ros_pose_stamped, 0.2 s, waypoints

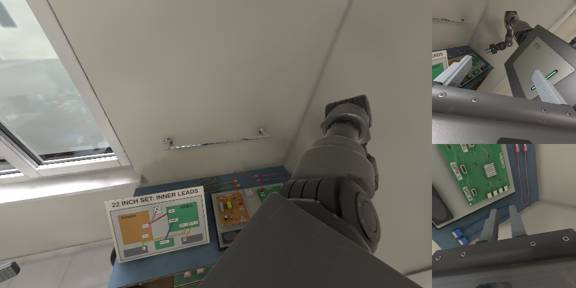R 106 -697 197, 46 -30 -84, 66 -51 55, 20. L 309 128 585, -26 -96 -7, -90 21 38, 110. Base. Head -46 38. Camera 110 -62 835, 55 -57 -61, -72 -70 0
right_pose: {position: {x: 0.1058, y: -0.6973, z: 0.1966}, orientation: {x: 0.858, y: 0.426, z: 0.143, w: 0.248}}
right_gripper: {position: 0.0201}
left_pose: {position: {x: 0.3089, y: 0.1283, z: 0.5845}, orientation: {x: 0.550, y: -0.482, z: 0.301, w: 0.612}}
left_gripper: {position: 0.1100}
base: {forward: 0.0000, left: 0.0000, turn_left: 0.000}
head: {pan: -0.798, tilt: 0.661}

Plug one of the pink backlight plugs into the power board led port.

right_pose: {position: {x: 0.1380, y: -0.7066, z: 0.1991}, orientation: {x: 0.741, y: 0.597, z: 0.149, w: 0.270}}
left_pose: {position: {x: 0.3093, y: 0.1282, z: 0.5845}, orientation: {x: 0.550, y: -0.482, z: 0.301, w: 0.612}}
